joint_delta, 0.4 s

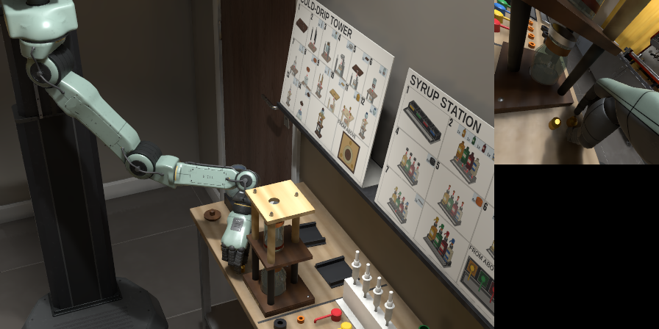R joints -55 37 54 -37 -95 95, 534 440 26, 0 0 -100, 75 -66 0, 18, tips 20 30 148, 20 82 150, 8 52 90, -13 48 80. Torso joints 656. Base. Camera 2197 -163 1520, -79 30 -54, 36 93 -1

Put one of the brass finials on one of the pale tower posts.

R500499495500506505499t500501500i500499500m500500500r500500500 B500500500
